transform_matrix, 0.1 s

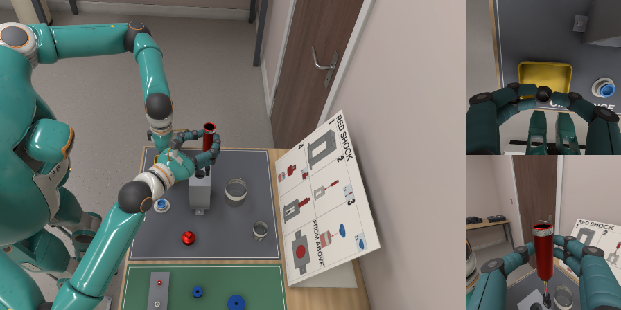R 539 -12 300, 61 79 -7, 79 -61 3, 23, tips 0 -20 144, 12 20 146, -12 20 146. L 408 100 58, 0 1 -100, 6 -100 -1, 20, tips 0 20 129, 12 -17 131, -12 -18 131. Base. Camera 543 -592 972, 7 62 -78, 100 -2 7
right matrix: 0.017 0.792 0.610 0.539 0.073 -0.609 0.789 -0.012 0.997 0.031 -0.069 0.300; gripper: 0.023; thumb: 0.000 -0.020 0.144; index: 0.012 0.020 0.146; middle: -0.012 0.020 0.146
left matrix: 0.998 0.062 -0.003 0.408 0.062 -0.998 0.006 0.100 -0.003 -0.006 -1.000 0.058; gripper: 0.020; thumb: 0.000 0.020 0.129; index: 0.012 -0.017 0.131; middle: -0.012 -0.018 0.131
base: 0.000 0.000 0.000

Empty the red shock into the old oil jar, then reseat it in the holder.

right matrix: 0.025 0.838 0.545 0.569 0.179 -0.540 0.823 -0.024 0.984 0.077 -0.163 0.294; gripper: 0.008; thumb: 0.000 0.005 0.133; index: 0.012 -0.001 0.138; middle: -0.012 0.000 0.138
left matrix: 0.998 0.062 -0.003 0.408 0.062 -0.998 0.005 0.100 -0.003 -0.006 -1.000 0.058; gripper: 0.006; thumb: 0.000 0.018 0.128; index: 0.012 -0.015 0.130; middle: -0.012 -0.016 0.130
